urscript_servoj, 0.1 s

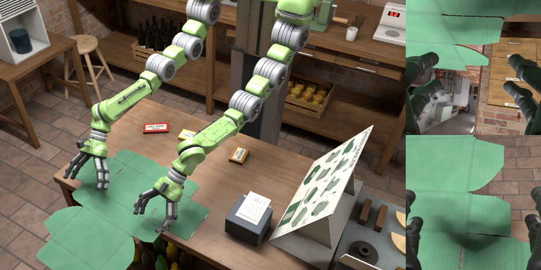R joints 3 45 27 19 31 -53 89, 862 -182 71, 73 17 -66, 14 -98 -11, 126, tips 18 -74 147, 18 74 147, -18 74 147, -18 -74 147. L joints -5 47 12 38 21 -57 -75, 859 110 67, 73 -14 -66, 10 99 -10, 79, tips 18 48 147, 18 -47 147, -18 -47 147, -18 47 147. Torso joints 640. Base. Camera 1350 647 1071, -61 -41 -67, -55 83 -1
servoj([0.0465, 0.7816, 0.4776, 0.3355, 0.5406, -0.9185, 1.5512]) # right
rq_move(0) # right
set_thumb([0.018, -0.074, 0.147]) # right
set_index([0.018, 0.074, 0.147]) # right
set_middle([-0.018, 0.074, 0.147]) # right
set_ring([-0.018, -0.074, 0.147]) # right
servoj([-0.0872, 0.8204, 0.2104, 0.6617, 0.3655, -0.9915, -1.3037]) # left
rq_move(95) # left
set_thumb([0.018, 0.048, 0.147]) # left
set_index([0.018, -0.047, 0.147]) # left
set_middle([-0.018, -0.047, 0.147]) # left
set_ring([-0.018, 0.047, 0.147]) # left
set_torso([0.640])
set_base([0.000, 0.000, 0.0000])

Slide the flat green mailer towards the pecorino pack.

servoj([0.0464, 0.8062, 0.4099, 0.3241, 0.5306, -0.8531, 1.5195]) # right
servoj([-0.0865, 0.8310, 0.1734, 0.6372, 0.3517, -0.9283, -1.3307]) # left
rq_move(96) # left
set_thumb([0.018, 0.047, 0.147]) # left
set_index([0.018, -0.048, 0.147]) # left
set_middle([-0.018, -0.048, 0.147]) # left
set_ring([-0.018, 0.048, 0.147]) # left
set_base([0.000, 0.000, -0.0003])
